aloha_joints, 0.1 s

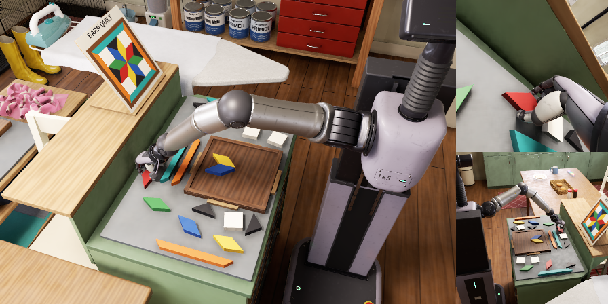R joints 136 57 -65 79 33 -4 2, 132 -717 877, 0 0 -100, -22 -97 0, 21, tips 13 16 105, 13 62 106, 5 37 60, -9 34 54. Torso joints 797. Base. Camera 870 -234 1846, -67 -19 -71, -27 96 0
[2.370, 0.988, -1.130, 1.378, 0.569, -0.076, 0.040, 0.26, 0.013, 0.016, 0.105, 0.013, 0.062, 0.106, 0.005, 0.037, 0.060, -0.009, 0.034, 0.054, 0.797, 0.000, 0.000, 0.000]

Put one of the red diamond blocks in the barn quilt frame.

[2.387, 0.975, -1.149, 1.387, 0.569, -0.084, 0.038, 0.08, 0.014, 0.033, 0.101, 0.014, 0.044, 0.101, 0.005, 0.037, 0.057, -0.009, 0.034, 0.052, 0.798, 0.000, 0.000, 0.000]
